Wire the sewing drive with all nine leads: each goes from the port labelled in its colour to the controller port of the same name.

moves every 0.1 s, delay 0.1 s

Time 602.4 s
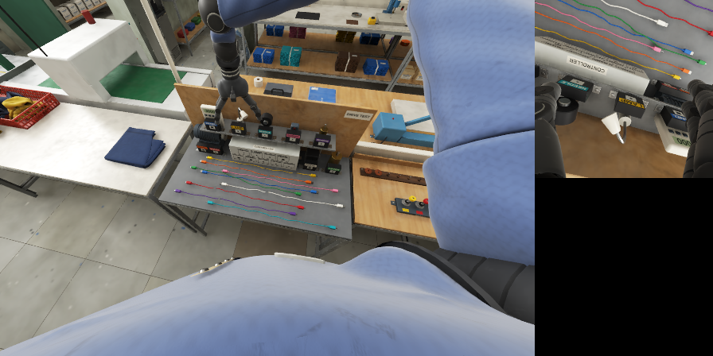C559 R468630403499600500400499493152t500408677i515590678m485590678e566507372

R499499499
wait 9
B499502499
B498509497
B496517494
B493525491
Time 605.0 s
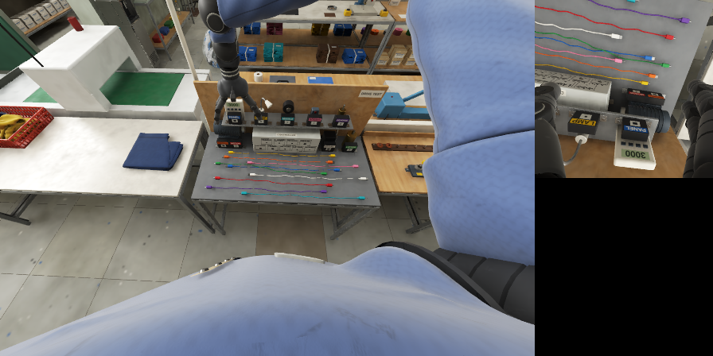C559 R468630404499600500400499493152t500408677i515590678m485590678e566507372

B485557480
B486553482
B488546484
B490539486
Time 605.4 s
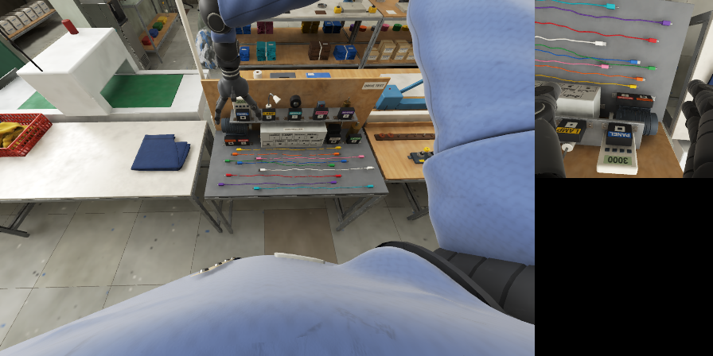C559 R468630404500600500400499493152t500408677i515590678m485590678e567507372

R501499499 B492533489
B494525492
B496516494
B498508497
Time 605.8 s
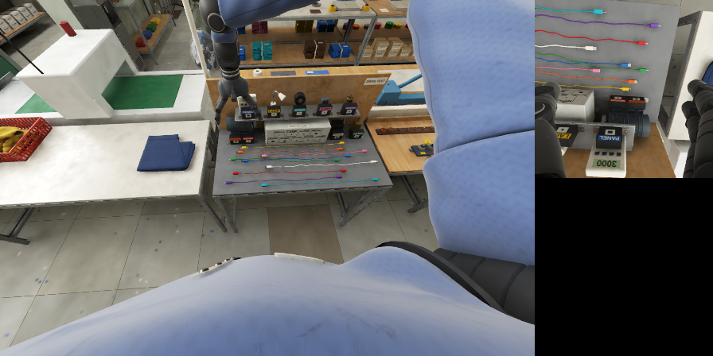C559 R468630404500600500400500494152t500408677i515590678m485590678e567507372

hold
hold
hold
hold
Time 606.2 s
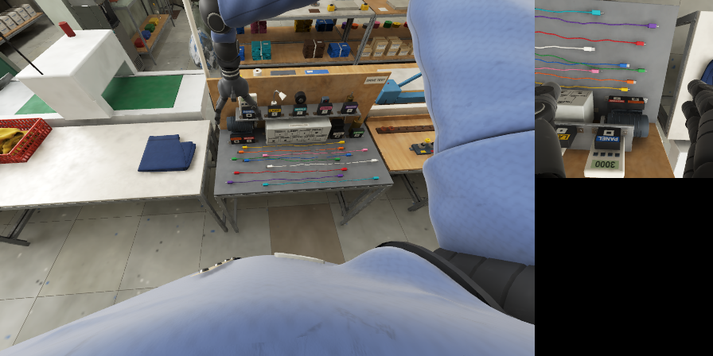C559 R468631404499600500400499494152t500408677i515590678m485590678e566507372

hold
hold
hold
hold
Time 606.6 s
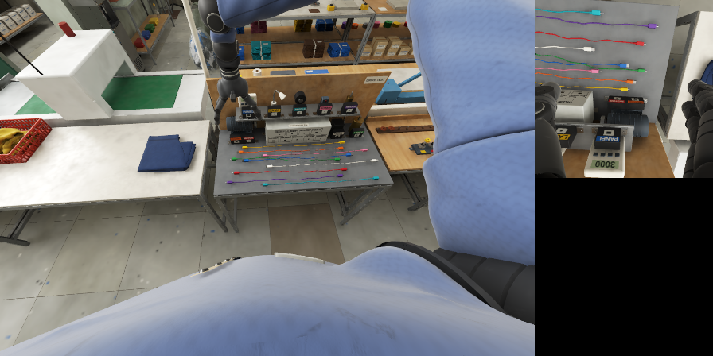C559 R467630403499600500400499493152t500408677i515590678m485590678e566507372

R513505494502500500500t500501500i500499500m500499500
R526511489503500500500t500510500i500490500m500490500
R537516485505500500500t500512500i500488500m500488500
R543519483506500500500t500511499i500489499m500489499e542507496
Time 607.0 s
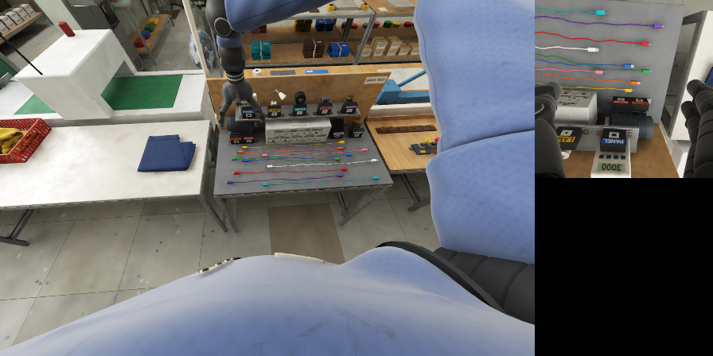C559 R474633401500600502400500494152t500411677i515587679m485587679e572508371

R545521482505500501500t500508499i500490499m500490499e544508494
R545520482505500500500t500506500i500489500m500489500e544510493
R545521482506500500500t500506500i500488500m500488500e542513492
R545521482506500500500t500506500i500489500m500489500e543512490
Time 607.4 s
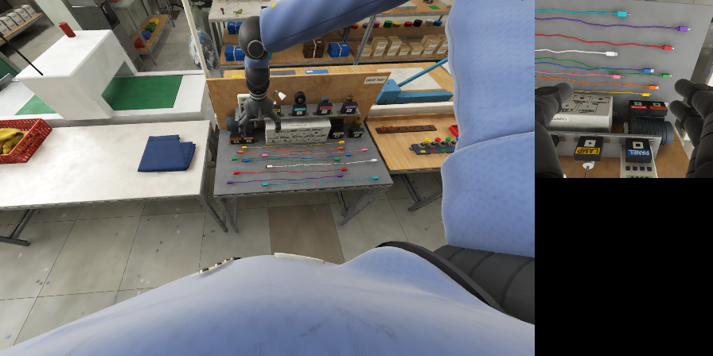C559 R493642395499599511400499493124t500425677i515571678m485571678e591511369

R546520482505500500500t500507500i500495500m500495500e544513488
R546520482505500500500t500508500i500496500m500496500e543516487
R546521482506500500500t500501500i500499500m500499500e544516485
R545520482506500500500t500506501i500491500m500491500e544516483
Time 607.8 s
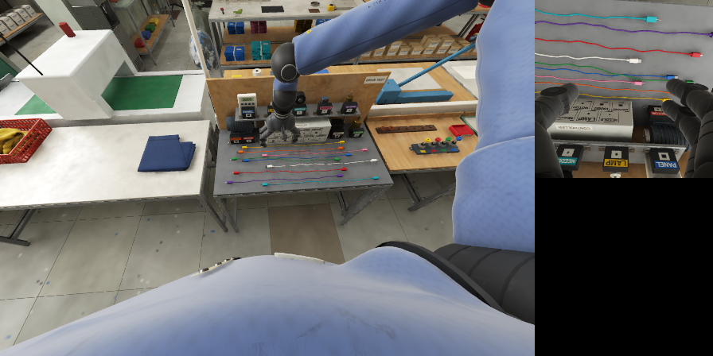C559 R514652388498598520400499493107t500433677i515562678m485562678e610516364

R544520482505500500500t500501500i500499500m500499500e544518481
R545521482505500500500t500507500i500496500m500496500e545519478
R545521482506500500500t500502499i500503500m500503500e548521474
R544519483506500500500e549527471
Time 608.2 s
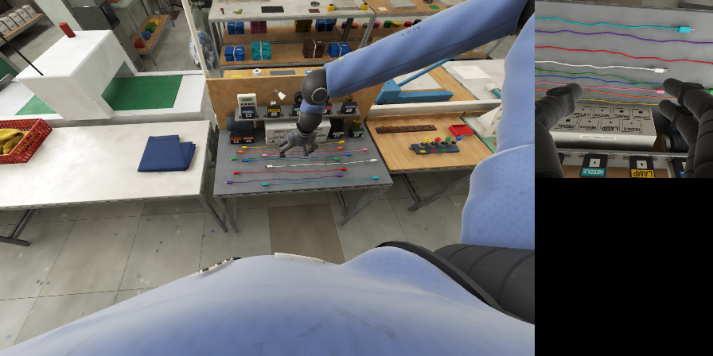C559 R534662380498596528400499493099t500437677i515558678m485558678e629523356

R536516485505500500500i500503500m500503500e549536469
R527512488504500500500e544539469
R515507493e528528479
Re511510491
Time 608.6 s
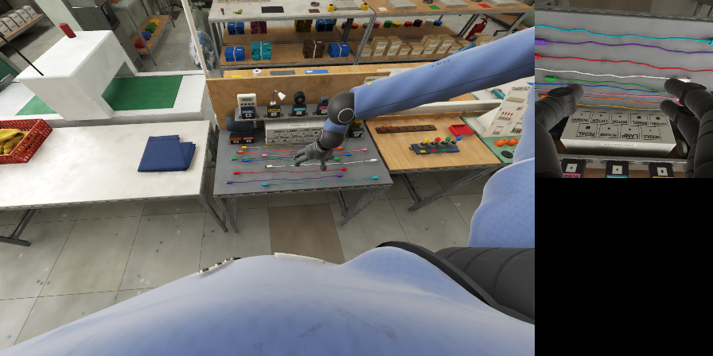C559 R551669375497593535400500493099t500438676i515560678m485560678e649536343

hold
hold
R499498499
hold
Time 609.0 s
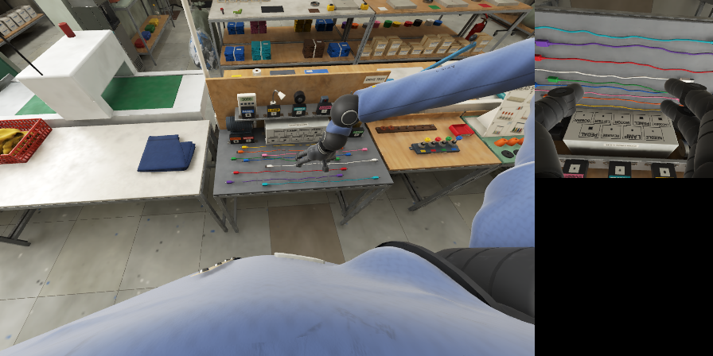C559 R552670374497593536400500493100t500438676i515560678m485560678e651538342

R500498498
R499497498
hold
hold
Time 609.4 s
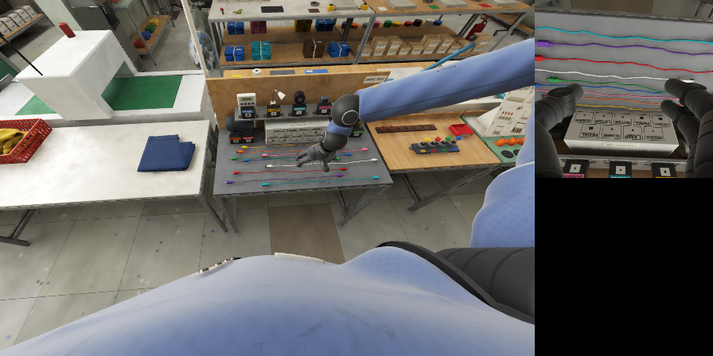C559 R552669374497593536400500493100t500438676i515560678m485560678e651538342

hold
hold
R495502503500496500500t500510500i500492500m500492500
R489505508499491499500t500513500i500488500m500488500
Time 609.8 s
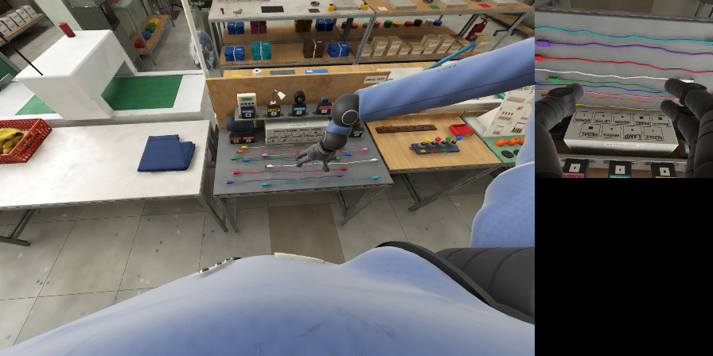C559 R552669374497593536400500493100t500438676i515560678m485560678e651538342

R484508512498487499500i500488500m500488500
R480510516498484500500t500506500i500488493m500488493
R479510518498483500500t500509492i500488488m500488488
R479510517498482499500t500511486i500487483m500487483
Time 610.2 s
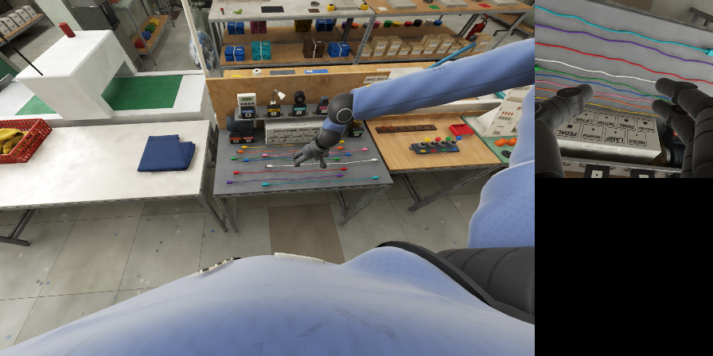C559 R546673380492594532403501475073t500450676i515546677m485546677e649541344

R480510516498482499500t500512484i500489489m500489489e490505509
R479509517498483499500t500510489i500490494m500490494e487503511
R479509518498483499500i500497498m500497498e486504511
R479510517498483499500t500504498i500496499m500496499e483505513
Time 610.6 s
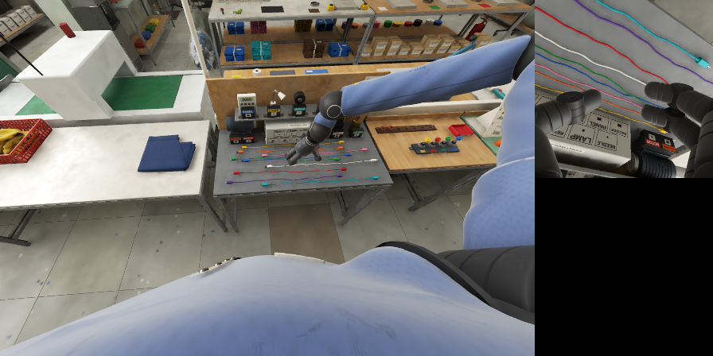C559 R537679388486596526413501450043t500465660i515531661m485531661e642544349

R479509517499483499500t500503500
R479508518499482499500t500495504i500497499m500497499
R479509517499483498500t500506497i500492497m500492497
R479509517499483498500t500504498i500498499m500498499
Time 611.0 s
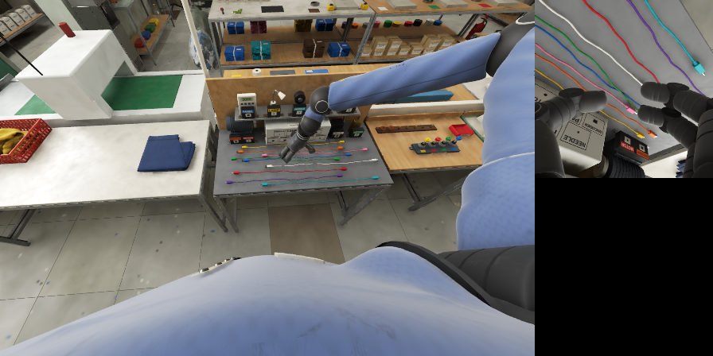C559 R528683396482597519430501428036t500469659i515527660m485527660e634544355

R478508518499483498500t500510496i500496499m500496499e473502516
R479509518499483498500t500500501i500504502m500504502e471501516
R479509517500483498500e469502516
R479510516500483498500
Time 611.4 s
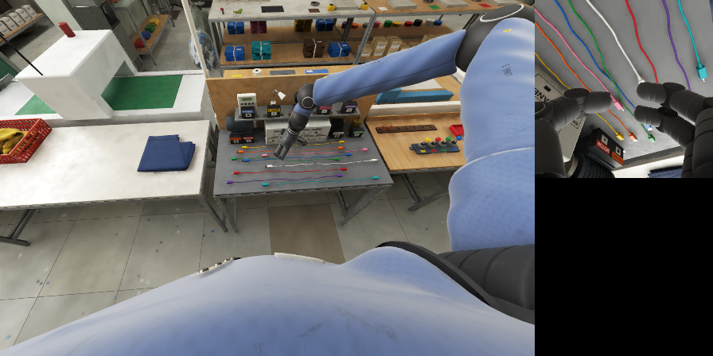C559 R519688404481598511452501413026t500475657i515523659m485523659e621544363

R479510517500483498500t500498501
R480513516500483497500
R481512517500483497500
R481514516500483498500
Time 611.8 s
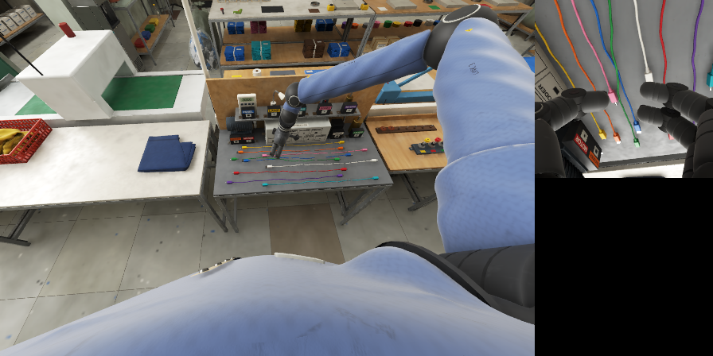C559 R510694411482598506477501403033t500472659i515527660m485527660e607547369

R481516515501483498500
R483517514501482497500
R486519512501483497500
R488521511501484498500e477524504
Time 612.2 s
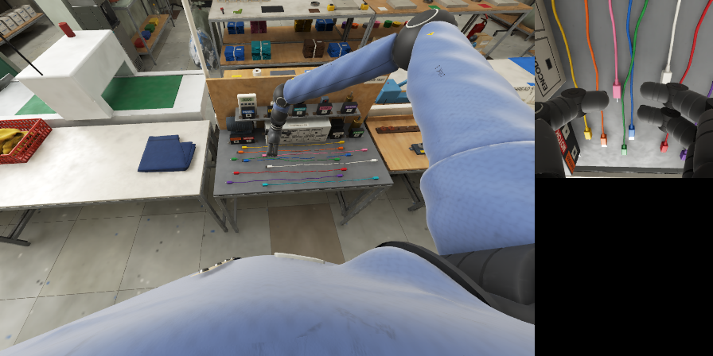C559 R502702418485599501504501400033t500472659i515527660m485527660e591550374

R492519508501487498500
R496514504501490499500
R497505502
R499500500501499500500
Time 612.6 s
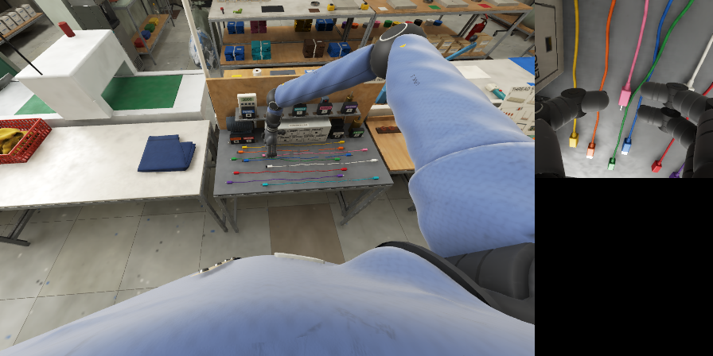C559 R499711422488599498525502403033t500472659i515527660m485527660e582557376

hold
hold
R497505496500501499500t500506500i500495500m500495500
R494511494500502499500
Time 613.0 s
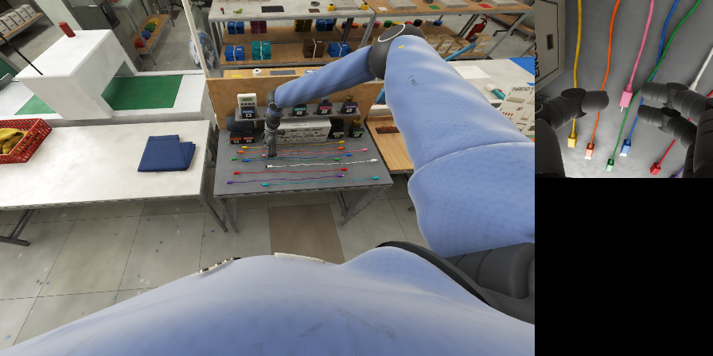C559 R499711422487599499526502403033t500472659i515527660m485527660e582557376

R494512495i500495500m500495500
R497509497t500503500i500495500m500495500
R498506498i500496500m500496500
R499505498501501500500t500502500i500497500m500497500
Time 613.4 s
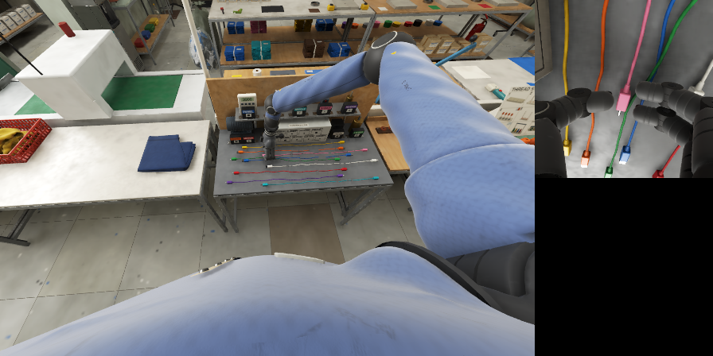C559 R497716421488599499524502403021t500477659i515521660m485521660e580561376

R499505498t500500499
R499505499t500504497i500495498m500495498
Rt500501499i500499499m500499499
R499500499t500504499i500496499m500496499
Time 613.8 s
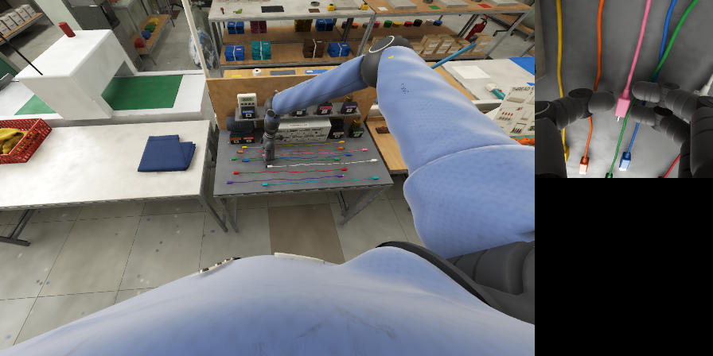C559 R497719421488599500523502403016t500479658i515518659m485518660e579563376

Rt500500501i500500501m500500501
Rt500504498i500497499m500496499
Rt500503501i500497501m500496501
Rt500504502
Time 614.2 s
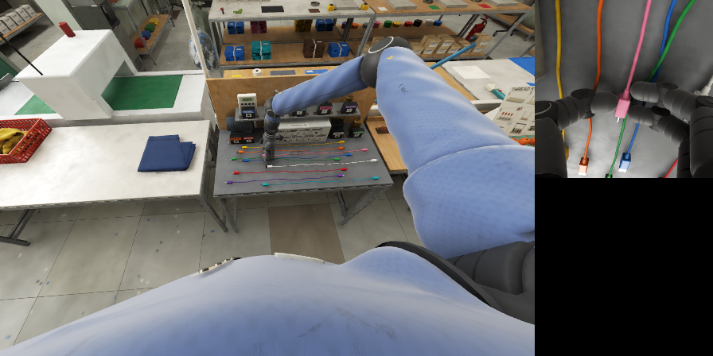C559 R497719421488599500523502403011t500482657i515516659m485515659e579563376

Rt500498502i500500502m500502501
Rt500505498i500496499m500496498
Rt500510494i500492496m500490495
Rt500515491i500488494m500487493
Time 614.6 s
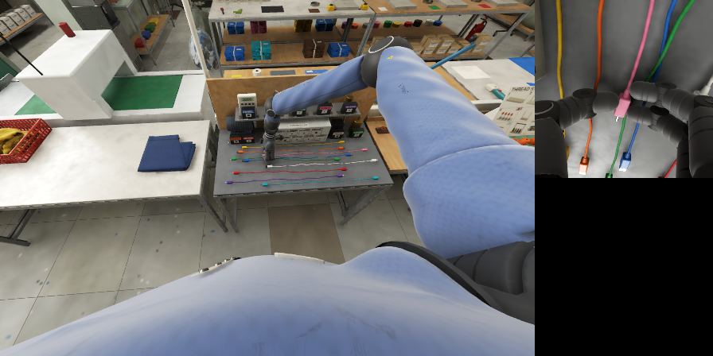C559 R497719421488599500523502403009t500483658i515515660m485514660e579563376

Rt500514492
hold
Rm500487494
hold
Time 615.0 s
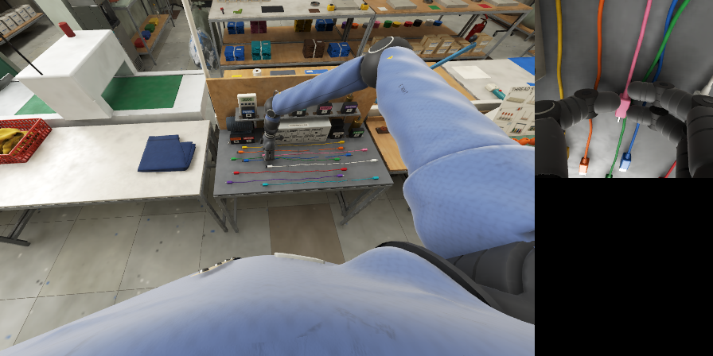C559 R497719421488599500523503403006t500485658i515513659m485514660e579563376

hold
R501489498500501500500
R504478497500504500500
R512472495500509500500
R521472494500514500500
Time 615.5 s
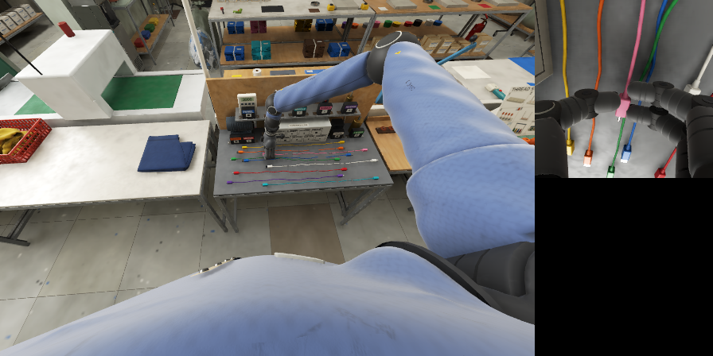C559 R499713420488599500519503402006t500485658i515513659m485514660e582560375

R528476494499517500500e533487492
R533480494499518500500
R535484496500518500500
R537488496499518500500
